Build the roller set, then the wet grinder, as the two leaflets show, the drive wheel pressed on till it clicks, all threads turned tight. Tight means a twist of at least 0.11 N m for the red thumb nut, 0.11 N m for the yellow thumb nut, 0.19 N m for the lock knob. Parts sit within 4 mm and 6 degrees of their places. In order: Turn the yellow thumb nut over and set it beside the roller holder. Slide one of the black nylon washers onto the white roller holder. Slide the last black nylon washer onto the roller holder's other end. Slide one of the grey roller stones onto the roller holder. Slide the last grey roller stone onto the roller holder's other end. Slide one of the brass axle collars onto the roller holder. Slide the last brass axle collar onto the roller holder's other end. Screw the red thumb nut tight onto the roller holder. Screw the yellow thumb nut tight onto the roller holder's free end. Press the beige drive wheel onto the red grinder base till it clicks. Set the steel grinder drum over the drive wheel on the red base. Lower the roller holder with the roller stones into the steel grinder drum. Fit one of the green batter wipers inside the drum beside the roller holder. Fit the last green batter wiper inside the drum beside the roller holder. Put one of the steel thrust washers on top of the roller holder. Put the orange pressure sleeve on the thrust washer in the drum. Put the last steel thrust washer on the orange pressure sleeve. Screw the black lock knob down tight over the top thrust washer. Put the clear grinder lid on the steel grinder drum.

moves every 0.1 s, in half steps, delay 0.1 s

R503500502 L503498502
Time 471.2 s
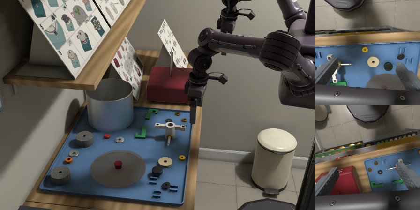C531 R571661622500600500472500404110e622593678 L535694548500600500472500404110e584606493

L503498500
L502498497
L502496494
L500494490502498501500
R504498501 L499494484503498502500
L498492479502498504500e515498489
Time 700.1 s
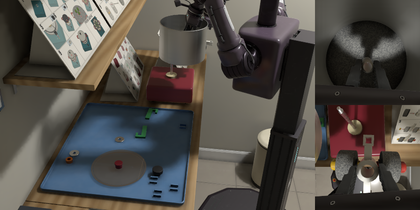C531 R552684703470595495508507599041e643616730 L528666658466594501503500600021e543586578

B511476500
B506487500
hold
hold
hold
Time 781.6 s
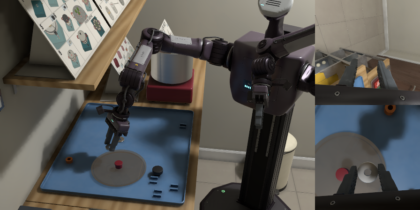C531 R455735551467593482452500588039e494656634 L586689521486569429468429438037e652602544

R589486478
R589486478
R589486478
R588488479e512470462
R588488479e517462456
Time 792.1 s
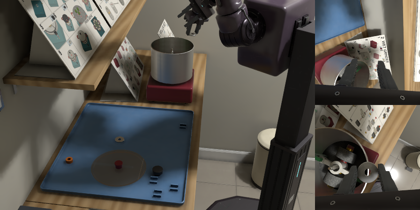C531 R540674699484593533590500544039e615581702 L525637637430569521441429538037e541549569

R408520464499474502500
R411526463500474503500
R432532471500480503500e446522472
R457536481500486503500
R481528492
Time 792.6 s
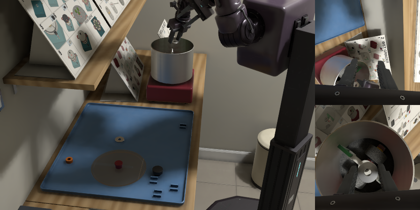C531 R519680691477593529580500560039e599586694 L524637637431569521441429538037e541549569

R500516497500498500500
R504506501
hold
hold
hold
hold
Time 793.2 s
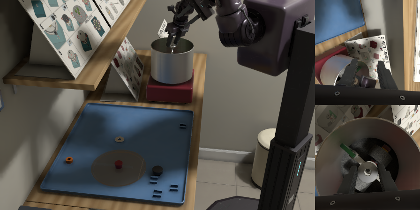C531 R517685690476593528578501563039e596588693 L525637637430569521441429538037e541550569

hold
R506498499
hold
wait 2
R503500500
R500504500
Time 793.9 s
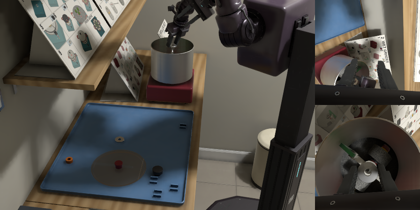C531 R517685690476593529578501563039e597588694 L525637637430569521441429538037e541550569

R500508500
R500510500
R503510500
R503510500
R501514498
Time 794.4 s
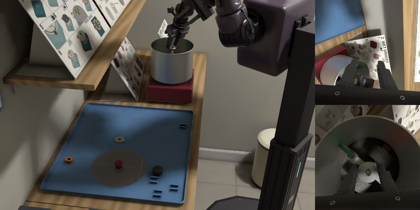C531 R517687690476593529578500563039e596590694 L525637637430569521441429538037e541550569

R502518497
R503518500
R503518500
R503518500
R501518498
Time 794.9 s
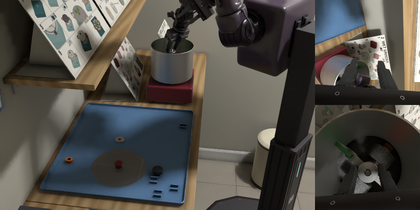C531 R517693690476593528578500563039e594593694 L525637637430569521441429538037e541550569

R502516497
R502514497
R501512498
R503510500
R503506500
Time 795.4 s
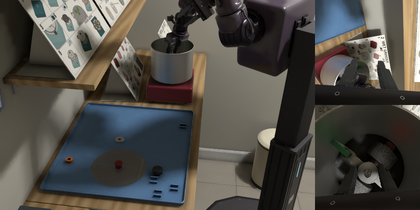C531 R517698690476593529578500563039e593595694 L525637637430569521441429538037e541550569

R503504500
hold
hold
R503504500500500500513
hold
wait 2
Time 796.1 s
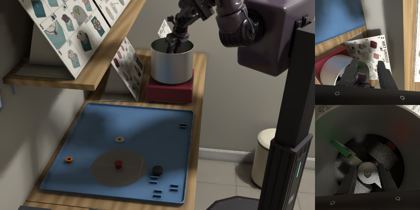C531 R517698690476593529578500563039e593596694 L525637637430569521441429538037e541550569

hold
hold
hold
hold
R504496498
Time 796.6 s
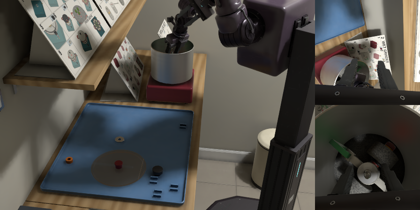C531 R517699690476593529578500563052e593596694 L525637637430569521441429538037e541550569

R502488497
R501478498
R503458500
R503440500
R505428496e516460494
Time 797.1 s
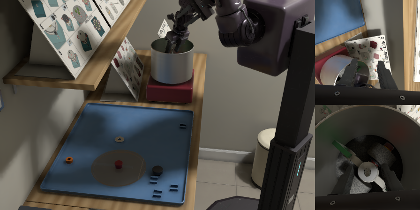C531 R517693690476593529578500563052e594594694 L524637637430569521441429538037e541550569

R510422490e520456492
R526424477e528456495
R541430463
R552442451
R557454447
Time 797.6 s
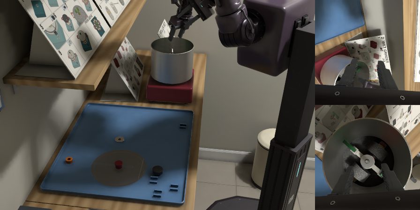C531 R522674686476593529578501563052e602581693 L525637637430569521441429538037e541550569

R545470461
R527482475
R512492486
hold
hold
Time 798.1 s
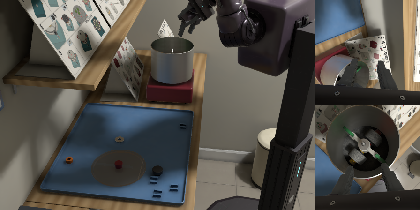C531 R532666677476593529578501563052e607576694 L525637637430569521441429538037e541550569

hold
B500500501
B500500509
B500501523
B501501540
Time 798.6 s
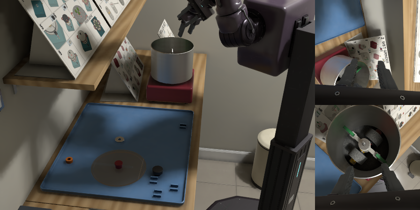C531 R531666676476593529577500564052e606576693 L524637636430569520441429537037e541550568

R498498496500500500500 B501501553
B501502562
B501502566
B501502566
B501502560
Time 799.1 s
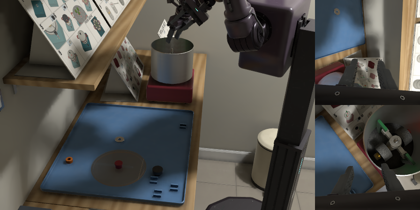C531 R514666656471593523562501578052e584576688 L516637615428569506434429524037e546550553

B500502551
B500501538
B500500522
hold
R504500505
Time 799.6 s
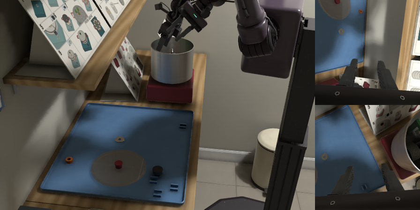C531 R504666636467593518548500588052e567576680 L513637596428569493431429513037e554550540

hold
hold
hold
hold
R501500498 L502500497
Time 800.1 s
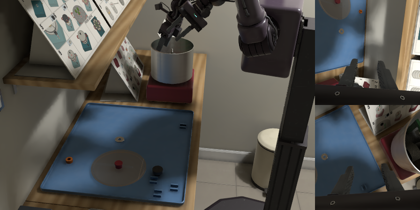C531 R504666637467593517548501588052e568576681 L513637597428569493431429513037e554550541

R503510500e498512499 L503510500e496512502
R504522501e498526499 L503522502e496526502
R502534501e498538499 L502534501e499538502
R502544501e497546500 L503544500e497542505
R503552500e494548501 L504552498e493544510
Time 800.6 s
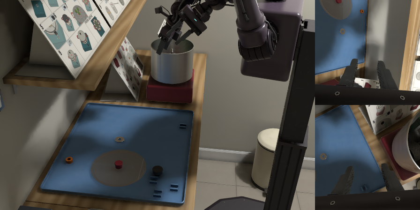C531 R504671637467593518548501588052e567581681 L513642597428569493431429513037e553554541

R503546500e496544499 L503546500e494542505
R503538500e498542499 L503538500e496542502
R503536500e498542499 L503536500e497542500
R504536498e498542499 L504538498e497542500
R503536500e498542499 L503538500e497542500
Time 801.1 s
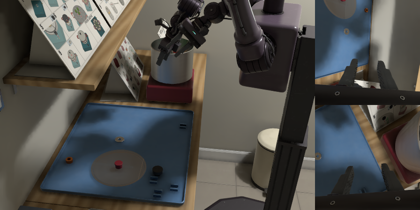C531 R504683637467593518548500588052e567593681 L513653597428569493431429513037e553566542

R503540500e498542499 L503540500e497542500
R502540501e498544499 L503540500e497542500
R501540498e498544499 L503540500e497542500
R501540498e498544499 L503540500e497542500
R503534500e500540500 L503534500e500542497
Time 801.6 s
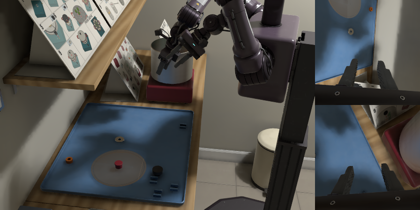C531 R504695637467593518548501588052e567605681 L513666597428569493431429513037e553577542

R503524500e503534500 L503524500e503538492
R503510500
hold
hold
L503502500
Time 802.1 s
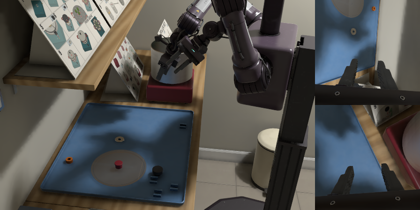C531 R504701637467593518548501588052e568611681 L513671597428569493431429513037e554584540

hold
hold
L496506495498502499500
L485512490494508498500
L464526482488514496500
